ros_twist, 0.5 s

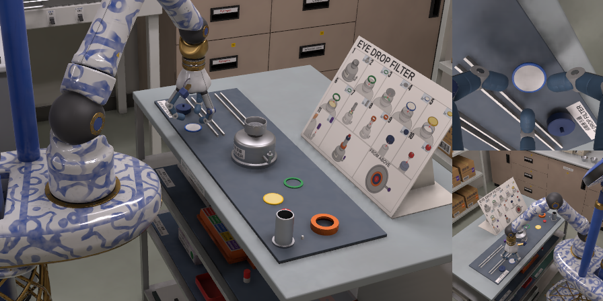R 352 374 38, 0 0 -100, -59 81 0, 47, tips 0 -31 133, 27 16 132, -27 16 132. Base. Camera 103 -1398 949, 16 86 -49, 98 -17 2

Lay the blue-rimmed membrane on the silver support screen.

twist: {linear: {x: 0.000, y: 0.003, z: -0.022}, angular: {x: 0.00, y: 0.00, z: 0.00}}
gripper: {position: 0.047}
thumb: {thumb_x: 0.000, thumb_y: 0.000, thumb_z: 0.000}
index: {index_x: 0.000, index_y: 0.000, index_z: 0.000}
middle: {middle_x: 0.000, middle_y: 0.000, middle_z: 0.000}
cmd_vel: {linear: {x: 0.000, y: 0.000}, angular: {z: 0.000}}
